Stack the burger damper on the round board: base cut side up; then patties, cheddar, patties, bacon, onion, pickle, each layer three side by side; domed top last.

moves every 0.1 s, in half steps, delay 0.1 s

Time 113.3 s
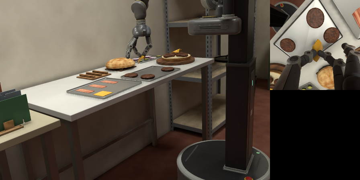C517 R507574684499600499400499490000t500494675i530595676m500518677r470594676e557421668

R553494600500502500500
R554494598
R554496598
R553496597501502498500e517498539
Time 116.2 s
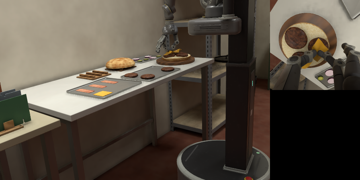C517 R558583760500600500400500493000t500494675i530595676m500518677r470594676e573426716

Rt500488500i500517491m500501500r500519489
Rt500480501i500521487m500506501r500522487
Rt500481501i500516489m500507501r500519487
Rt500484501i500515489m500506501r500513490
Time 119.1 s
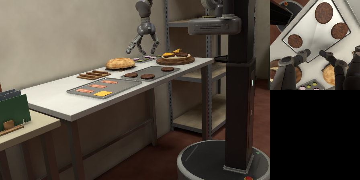C517 R512572685502600500400502491029t500473676i530625657m500525678r470624657e561419669

R434506393499498502500
R435506392
R435506392500498500500
R435506392
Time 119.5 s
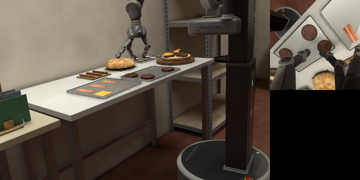C517 R498574661502600501401503490029t500473676i530625657m500525678r470624657e554424656

R434508393
R434508393497498501500
R437506393e475544444
R435506392499498502500
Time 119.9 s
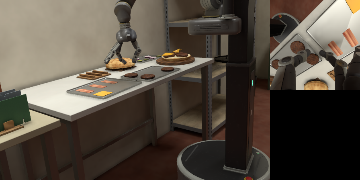C517 R483575637503600500401503489029t500473676i530625657m500525678r470624657e548432644

R435506392
R434506393500498500500
R434506393
R436508394
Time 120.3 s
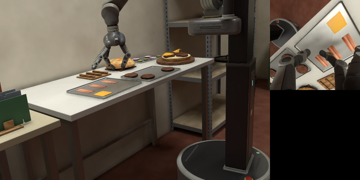C517 R468577612504600501401504487029t500473676i530625657m500525678r470624657e542444632

R437516397
R443524407499498502500
R460530433
R476532461
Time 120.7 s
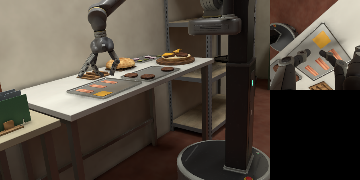C517 R455581591504600502401505487029t500473676i530625657m500525678r470624657e534463622

R490520485
R497506498
R499500502
hold
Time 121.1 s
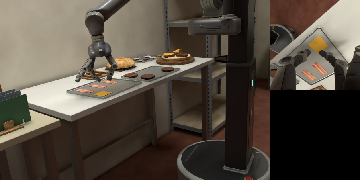C517 R453584587504600501401504487029t500473676i530625657m500525678r470624657e532471620

R500502500
R500518500497500501500
R500540500497502501500
R500558500
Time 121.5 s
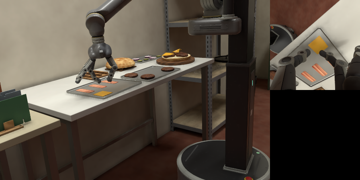C517 R453587587503600500401503487029t500473676i530625657m500525678r470624657e532471620

R498562499
R500548500
R499530502
R499514502
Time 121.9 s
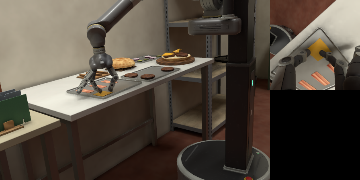C517 R453599587504600500401504487029t500473676i530625657m500525678r470624657e530479620

hold
Rm500501501
Rt500505500m500498501
Rm500497501
Rt500505500m500497501
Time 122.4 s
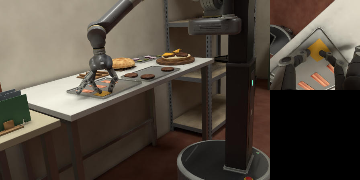C517 R453600587503600500401503487027t500473676i530625657m500523677r470624657e529480620

Rt500506500m500496501
Rt500506500m500495500
Rt500506500m500499500
Rt500506500
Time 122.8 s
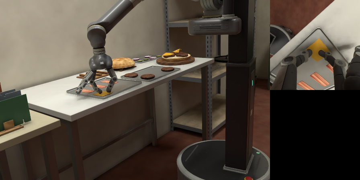C517 R452599587502600499401502487018t500480676i530625657m500521678r470624657e529480620

Rt500506500
Rt500506500
Rt500506499
Rt500502499m500499500
Rt500504498i500499501m500494498r500499501
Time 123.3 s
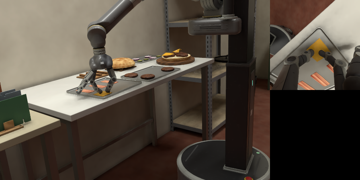C517 R453599587503600500401503487013t500486677i530625657m500522678r470624657e529480620

Rt500506497i500495505m500490497r500494505
Rt500508497i500493506m500487496r500493506
Ri500491507r500492506
Ri500491507r500492506
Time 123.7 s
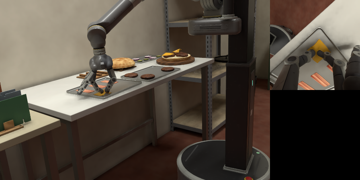C517 R453600587503600500401503487002t500490675i530620661m500515676r470620661e529480620

R502504501t500505498i500494504r500492506
Ri500497502m500494498r500492505
Rr500492505
Rr500492505
